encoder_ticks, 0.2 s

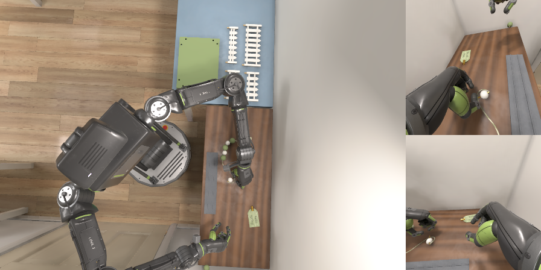R joints 111 20 -138 88 70 6 92, 568 29 165, -11 63 -77, 94 32 12, 12, tips 15 28 124, 15 66 126, 6 43 74, -10 41 66, -21 39 59. L joints 69 64 -88 102 82 -35 23, 489 227 47, -12 -30 -95, -94 34 1, 5, tips 18 -33 107, 18 -61 108, 6 -43 74, -10 -40 66, -22 -40 59. Torso joints 405. Base. Camera 305 185 1263, -7 8 -99, 75 66 0
3316,2274,480,3052,2843,2117,3098,12,15,28,124,15,66,126,6,43,74,-10,41,66,-21,39,59,2834,2780,1043,3209,2979,1649,2313,5,18,-33,107,18,-61,108,6,-43,74,-10,-40,66,-22,-40,59,405,0,0,2048

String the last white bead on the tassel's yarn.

3316,2275,481,3052,2843,2117,3098,12,15,28,125,15,65,126,6,43,74,-10,41,66,-21,40,59,2805,2767,1036,3191,2965,1679,2304,5,18,-33,107,18,-61,108,6,-43,74,-10,-40,65,-21,-39,59,405,0,0,2048
